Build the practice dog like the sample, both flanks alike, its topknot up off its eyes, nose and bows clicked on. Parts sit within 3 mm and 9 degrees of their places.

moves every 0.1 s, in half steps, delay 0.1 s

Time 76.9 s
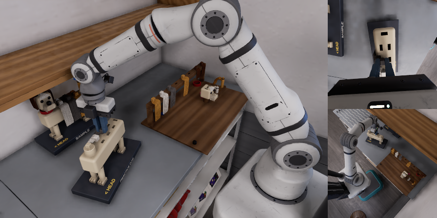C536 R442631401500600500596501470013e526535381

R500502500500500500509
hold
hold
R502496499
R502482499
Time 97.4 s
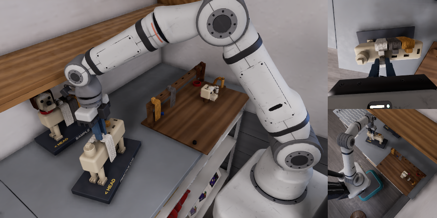C536 R445628390504600498530501595016e527533377

R502510499502500503500
R502512499501500506500
R502512499501500506500
R503508501
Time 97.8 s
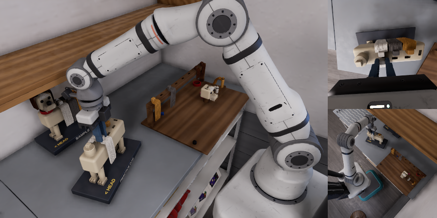C536 R445630390502600499530501595016e527533376

R500504500501500502500
hold
hold
R500502500500500500510
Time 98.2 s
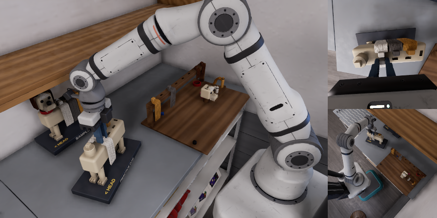C536 R445631390500600500530501595016e528532376

R500502500500500500509
hold
hold
R502496499
